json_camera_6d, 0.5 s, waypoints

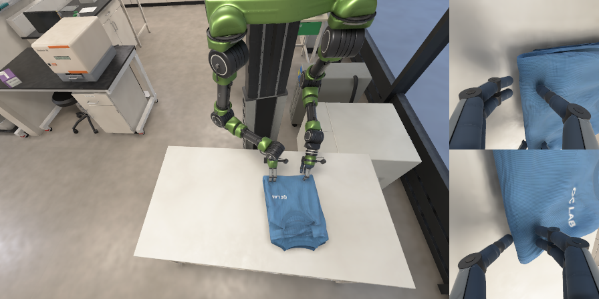R 273 160 1168, 8 86 51, -8 51 -85, 35, tips 0 -27 145, 12 26 146, -12 26 146. L 461 145 1164, -1 75 66, -20 64 -74, 38, tips 0 29 146, 12 -26 146, -12 -26 147. Base. Camera 1960, -8 -56 -83
{"right": {"position": [0.273, 0.160, 1.168], "rotation": [0.994, -0.028, -0.108, -0.078, 0.515, -0.854], "gripper": 0.035, "thumb": [0.000, -0.027, 0.145], "index": [0.012, 0.026, 0.146], "middle": [-0.012, 0.026, 0.146]}, "left": {"position": [0.461, 0.145, 1.164], "rotation": [0.981, 0.135, -0.142, -0.196, 0.644, -0.740], "gripper": 0.038, "thumb": [0.000, 0.029, 0.146], "index": [0.012, -0.026, 0.146], "middle": [-0.012, -0.026, 0.147]}, "base": [0.000, 0.000, 0.000]}

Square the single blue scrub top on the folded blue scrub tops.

{"right": {"position": [0.274, 0.157, 1.168], "rotation": [0.994, -0.029, -0.109, -0.079, 0.514, -0.854], "gripper": 0.024, "thumb": [0.000, -0.021, 0.145], "index": [0.012, 0.019, 0.146], "middle": [-0.012, 0.020, 0.146]}, "left": {"position": [0.461, 0.144, 1.163], "rotation": [0.981, 0.135, -0.142, -0.196, 0.644, -0.740], "gripper": 0.036, "thumb": [0.000, 0.027, 0.146], "index": [0.012, -0.026, 0.146], "middle": [-0.012, -0.026, 0.147]}, "base": [0.000, 0.000, 0.000]}
